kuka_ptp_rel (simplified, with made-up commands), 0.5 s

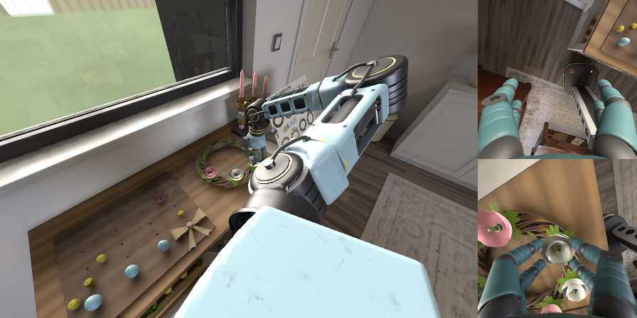R joints 54 125 -83 114 -80 60 30, 218 -564 83, 0 0 -100, -74 67 0, 38, tips 18 -27 131, 19 27 131, -19 27 131, -19 -27 131. L joints 119 81 -92 126 -70 108 -42, 345 306 283, 0 0 -100, 0 -100 0, 112, tips 19 66 131, 19 -66 131, -19 -66 131, -19 66 131. Torso joints 699. Base. Head -67 45. Camera 83 -75 581, 27 -65 -71, -92 -39 0

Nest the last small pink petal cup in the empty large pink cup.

R: PTP_REL {A1 0.15, A2 2.24, A3 7.06, A4 2.83, A5 2.38, A6 6.19, A7 3.62}
R: GRIP(38.2)
R: SET_middle({middle_x 0.0, middle_y -1.1, middle_z -0.3})
